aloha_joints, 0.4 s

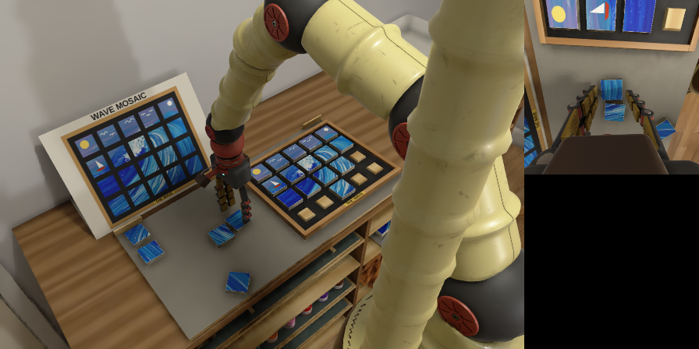R joints -19 31 35 84 0 30 85, 589 192 68, 1 0 -100, -91 -41 -1, 59. Torso joints 263. Base. Camera -160 341 940, 68 -20 -70, -33 -94 -5
[-0.330, 0.533, 0.607, 1.463, -0.002, 0.524, 1.478, 0.45, 0.263, 0.000, 0.000, 0.000]

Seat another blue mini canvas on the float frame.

[-0.328, 0.546, 0.612, 1.456, -0.002, 0.513, 1.477, 0.45, 0.263, 0.000, 0.000, 0.000]
